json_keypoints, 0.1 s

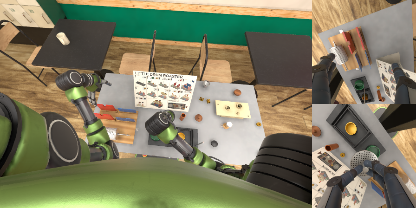R 292 -25 228, 3 1 -100, -79 61 -1, 2, tips 0 -10 145, 12 7 146, -12 9 147. L 424 356 285, 0 0 -100, 92 -40 0, 126, tips 0 75 145, 12 -74 147, -12 -74 147. Base. Camera 91 7 957, 40 4 -91, 10 -100 0
{"right": {"points": [289.1, -26.3, 347.6, 301.1, -31.3, 227.8, 283.8, -18.1, 227.5], "thumb": [0.0, -10.4, 145.0], "index": [11.5, 7.5, 146.3], "middle": [-11.5, 9.5, 147.2]}, "left": {"points": [423.6, 356.1, 404.6, 490.6, 326.4, 284.7, 356.7, 384.9, 284.4], "thumb": [0.0, 75.1, 145.5], "index": [11.5, -74.1, 146.5], "middle": [-11.5, -74.1, 146.5]}, "base": [0.0, 0.0, 0.000]}

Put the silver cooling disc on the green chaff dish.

{"right": {"points": [274.2, 20.0, 305.5, 282.7, 15.6, 185.5, 265.4, 25.8, 185.5], "thumb": [0.0, -3.1, 142.0], "index": [11.5, 2.5, 144.2], "middle": [-11.5, 0.5, 143.2]}, "left": {"points": [423.2, 356.2, 404.6, 490.3, 326.6, 284.8, 356.4, 385.0, 284.4], "thumb": [0.0, 75.2, 145.4]}, "base": [-0.1, -0.1, 0.000]}
